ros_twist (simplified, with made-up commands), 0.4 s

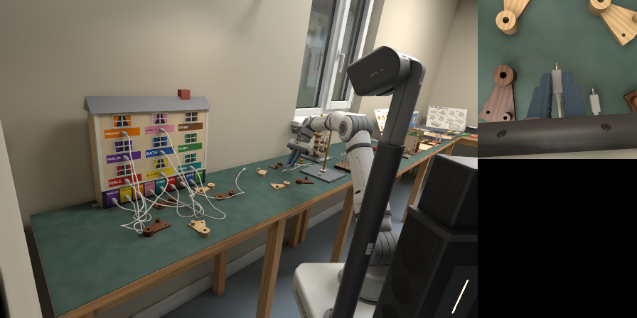R 605 129 829, -30 43 -85, 82 58 1, 11. Base. Camera -578 539 1246, 94 -12 -32, -9 -99 9

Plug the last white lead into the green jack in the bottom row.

twist: {linear: {x: -0.107, y: 0.064, z: 0.179}, angular: {x: -0.41, y: -0.26, z: -0.29}}
gripper: {position: 0.000}
cmd_vel: {linear: {x: 0.000, y: 0.000}, angular: {z: 0.000}}
